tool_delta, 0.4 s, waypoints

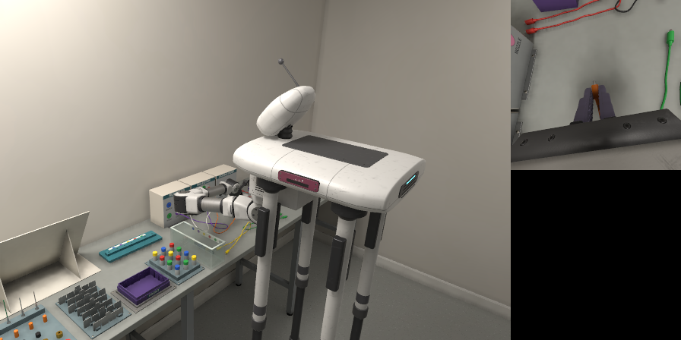R -16 913 1845, 29 77 57, 89 0 -46, 12. Base. Camera 966, 2 35 94, 100 -6 0

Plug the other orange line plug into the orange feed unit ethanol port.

R512461402530500463488 B500500500
